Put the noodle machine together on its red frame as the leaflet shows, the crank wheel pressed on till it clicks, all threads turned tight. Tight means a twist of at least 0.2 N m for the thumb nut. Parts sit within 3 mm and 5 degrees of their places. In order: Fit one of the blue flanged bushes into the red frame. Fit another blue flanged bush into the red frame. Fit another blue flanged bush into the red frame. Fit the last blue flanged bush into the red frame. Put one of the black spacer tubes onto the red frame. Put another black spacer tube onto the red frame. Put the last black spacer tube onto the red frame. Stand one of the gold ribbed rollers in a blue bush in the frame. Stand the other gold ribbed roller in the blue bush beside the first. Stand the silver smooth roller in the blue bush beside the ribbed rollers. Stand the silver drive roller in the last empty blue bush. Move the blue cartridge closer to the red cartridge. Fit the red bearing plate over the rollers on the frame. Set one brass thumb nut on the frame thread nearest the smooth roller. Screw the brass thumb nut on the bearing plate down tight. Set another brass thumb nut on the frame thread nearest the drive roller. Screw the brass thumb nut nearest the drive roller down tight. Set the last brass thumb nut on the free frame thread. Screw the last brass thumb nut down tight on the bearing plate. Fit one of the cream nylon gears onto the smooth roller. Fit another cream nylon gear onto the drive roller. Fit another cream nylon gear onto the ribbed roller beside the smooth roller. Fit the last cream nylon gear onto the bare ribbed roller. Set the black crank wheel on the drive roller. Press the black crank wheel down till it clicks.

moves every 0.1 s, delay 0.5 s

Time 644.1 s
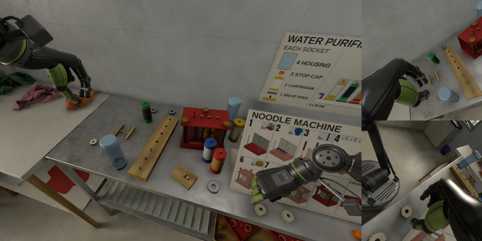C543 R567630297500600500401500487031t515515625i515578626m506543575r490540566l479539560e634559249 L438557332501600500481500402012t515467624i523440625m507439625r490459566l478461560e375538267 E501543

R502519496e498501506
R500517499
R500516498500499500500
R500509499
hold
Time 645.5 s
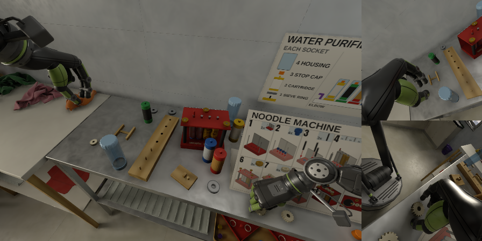C543 R568642295500600500401500486031t515515625i515577626m506543575r490540566l479539560e634561251 L438557332501600500481500402012t515467624i523440625m507439625r490459566l478461560e376538267 E501543

Rt502519494i504478493
Rt502519494i503480493m500500497r500500497l500500497
Rt502520494i503479493m500500497r500500497
Rm500500497r500500497l501501498
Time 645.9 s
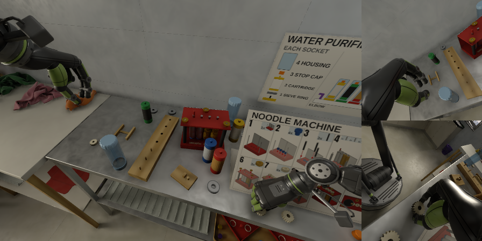C543 R569642295500600500401500486015t515526625i515568626m507543575r490540566l479539560e634560250 L438557332500600500481500402012t515467624i523440625m507439625r490459566l478461560e376538267 E501543

Rm500500497r500500497l501501498
hold
Rm500500497r500500497l500500498
hold
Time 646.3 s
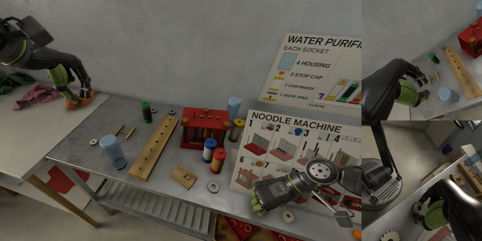C543 R569642295500600500401500486013t515526624i516565625m507543571r490540563l479539557e634561250 L438557332500600500481500402012t515467624i523440625m507439625r490459566l478461560e376538267 E501543

R501499499m500500497r499501498l500500498
hold
hold
Rm500501498r500501499l500501499
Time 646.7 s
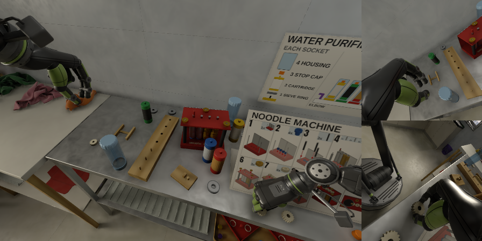C543 R569642295500600500401500486014t515526624i516565625m507544568r491540560l479540554e634561250 L438557332500600500481500402012t515467624i523440625m507439625r490459566l478461560e376538267 E501543

hold
hold
R500483499500502500500m500501500r500502499l500501500
R499465499500505500500
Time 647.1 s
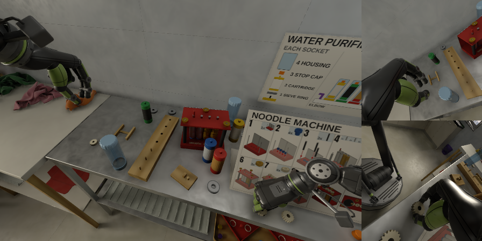C543 R569642295500600500401500486014t515526624i516565625m507544564r490541557l479541552e634560250 L438557332500600500481500402012t515467624i523440625m507439625r490459566l478461560e375538267 E501543

R495452500500509500500
R490447501500512499500
R484447504500514499500
R479449506500515500500
R473453508500514501500
R468455509500514501500
